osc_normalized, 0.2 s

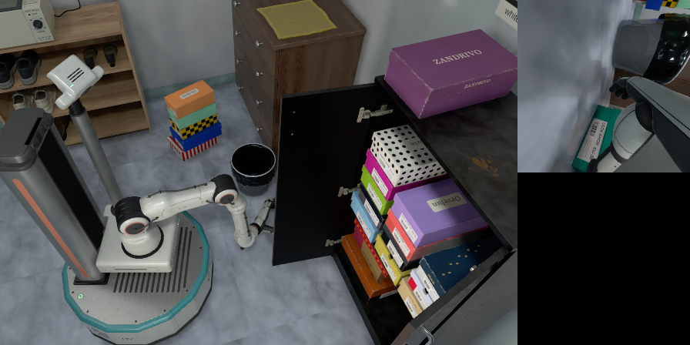R 650 321 40, 86 16 -49, -19 98 -1, 136, tips 21 -43 158, 30 174 159, 5 175 159, -18 176 154, -42 171 126. Base. Camera 530 -848 1870, 0 64 -77, 100 0 0

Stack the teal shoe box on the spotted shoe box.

[0.040, 0.004, -0.036, 0.000, 0.000, 0.000, -1.00, 0.000, 0.000, 0.000, 0.000, 0.000, 0.000, 0.000, 0.000, 0.000, 0.000, 0.000, 0.000, 0.000, 0.000, 0.000, 0.000, 0.000, 0.000]
